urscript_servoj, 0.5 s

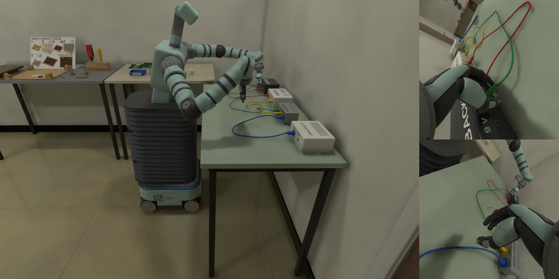R joints 32 65 16 108 148 -127 -4, 445 -348 940, 10 -2 -100, 14 99 0, 26, tips 13 20 105, 20 58 105, 5 59 106. L joints 85 55 -68 62 144 -79 -60, 643 198 835, 16 -1 -99, 10 100 0, 27, tips 13 -21 104, 19 -60 105, 5 -60 105. Torso joints 152. Base. Camera 263 -1450 1343, 2 87 -50, 100 -2 0
servoj([0.5589, 1.1362, 0.2872, 1.8878, 2.5796, -2.2090, -0.0742]) # right
rq_move(174) # right
set_thumb([0.013, 0.020, 0.105]) # right
set_index([0.020, 0.058, 0.105]) # right
set_middle([0.005, 0.059, 0.106]) # right
servoj([1.4859, 0.9552, -1.1886, 1.0894, 2.5158, -1.3729, -1.0452]) # left
rq_move(170) # left
set_thumb([0.013, -0.021, 0.104]) # left
set_index([0.019, -0.060, 0.105]) # left
set_middle([0.005, -0.060, 0.105]) # left
set_torso([0.152])
set_base([0.000, 0.000, 0.0000])

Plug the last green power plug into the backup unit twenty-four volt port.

servoj([0.5580, 1.1367, 0.2885, 1.8892, 2.5803, -2.2087, -0.0738]) # right
rq_move(173) # right
servoj([1.5276, 1.0488, -1.1733, 1.2308, 2.5289, -1.3972, -0.9377]) # left
rq_move(173) # left
set_thumb([0.012, -0.021, 0.104]) # left
set_index([0.020, -0.059, 0.105]) # left
set_middle([0.005, -0.059, 0.105]) # left
set_base([0.000, 0.000, 0.0001])
